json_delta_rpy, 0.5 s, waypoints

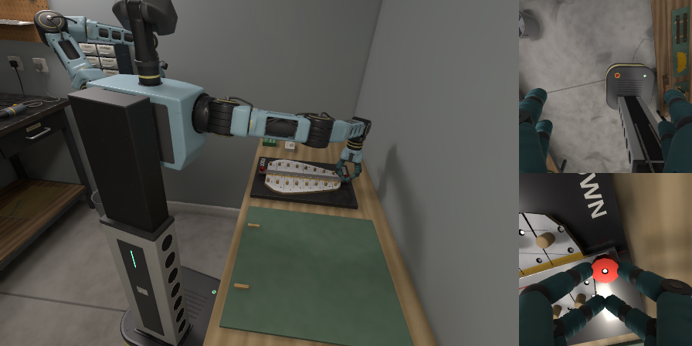R 424 -616 60, -9 1 -100, -7 -100 0, 21, tips 19 -19 131, 19 18 131, -19 6 127, -19 -7 127. L 342 227 293, 0 0 -100, 0 -100 0, 112, tips 19 66 131, 19 -66 131, -19 -66 131, -19 66 131. Base. Camera -622 -590 678, 80 27 -54, 35 -93 5

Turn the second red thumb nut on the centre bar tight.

{"right": {"position": {"x": 13.5, "y": 16.3, "z": -0.3}, "rotation": {"roll": -0.1, "pitch": 0.1, "yaw": -73.4}, "grip": 0.06, "thumb": {"thumb_x": 0.0, "thumb_y": 14.0, "thumb_z": -5.0}, "index": {"index_x": 0.0, "index_y": -23.1, "index_z": -10.0}, "middle": {"middle_x": 0.0, "middle_y": -9.5, "middle_z": -4.1}, "ring": {"ring_x": 0.0, "ring_y": 9.4, "ring_z": -4.1}}, "left": {"position": {"x": -0.1, "y": 0.6, "z": -0.1}, "rotation": {"roll": -0.1, "pitch": 0.0, "yaw": 0.0}}, "base": {"forward": 0.0, "left": -0.1, "turn_left": 0.0}}
